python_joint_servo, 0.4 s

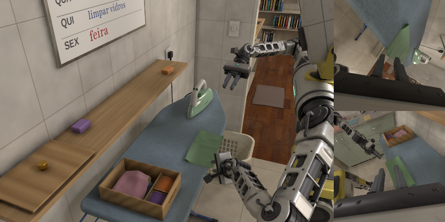R joints 106 90 -104 129 -45 47 -53, 353 -182 1141, 23 83 -51, 96 -26 1, 24. L joints 41 67 -84 132 22 -24 123, 343 102 922, 45 -66 -60, 34 -49 80, 24. Torso joints 485. Base. Camera 236 941 1653, 30 -81 -50, -94 -33 -2
right.servo_j([1.853, 1.576, -1.815, 2.257, -0.792, 0.814, -0.928])
right.gripper.move(0.024)
left.servo_j([0.719, 1.177, -1.469, 2.296, 0.392, -0.418, 2.147])
left.gripper.move(0.024)
torso.move(0.485)
base.move(0.000, 0.000, 0.000)

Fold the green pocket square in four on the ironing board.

right.servo_j([1.851, 1.580, -1.816, 2.261, -0.792, 0.810, -0.925])
left.servo_j([0.697, 1.173, -1.458, 2.289, 0.368, -0.409, 2.158])
left.gripper.move(0.044)
